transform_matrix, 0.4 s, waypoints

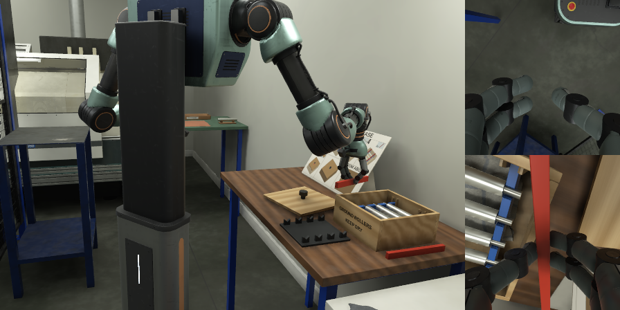R 453 -404 149, 12 -4 -99, 26 96 0, 5, tips 0 -11 145, 12 12 146, -12 12 147. L 303 299 137, 0 0 -100, -100 0 0, 18, tips 0 18 145, 12 -17 147, -12 -17 147. Base. Camera -787 -681 525, 82 52 -24, 54 -84 3
right matrix: -0.957 0.263 0.125 0.453 0.260 0.965 -0.038 -0.404 -0.130 -0.004 -0.991 0.149; gripper: 0.005; thumb: 0.000 -0.011 0.145; index: 0.012 0.012 0.146; middle: -0.012 0.012 0.147
left matrix: 0.002 -1.000 0.002 0.303 -1.000 -0.002 -0.001 0.299 0.001 -0.002 -1.000 0.137; gripper: 0.018; thumb: 0.000 0.018 0.145; index: 0.012 -0.017 0.147; middle: -0.012 -0.017 0.147
base: 0.000 0.000 0.000

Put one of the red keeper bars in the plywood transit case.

right matrix: -0.763 0.639 0.095 0.453 0.634 0.769 -0.086 -0.477 -0.128 -0.005 -0.992 0.141; gripper: 0.000; thumb: 0.000 0.020 0.126; index: 0.012 -0.013 0.134; middle: -0.012 -0.015 0.133
left matrix: 0.002 -1.000 0.001 0.303 -1.000 -0.002 0.000 0.299 0.000 -0.001 -1.000 0.137; thumb: 0.000 0.017 0.145
